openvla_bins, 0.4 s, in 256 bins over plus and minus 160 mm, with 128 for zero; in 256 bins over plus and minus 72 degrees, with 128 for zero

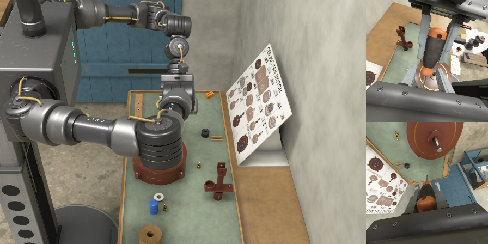R -18 -39 1526, -6 9 99, -100 1 -6, 33. L -20 -39 1566, 1 100 -4, -100 1 -6, 46. Base. Camera 1294, 4 -73 -69

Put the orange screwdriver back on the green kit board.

128 128 128 128 128 128 1 128 128 128 128 128 128 0 128 128 128
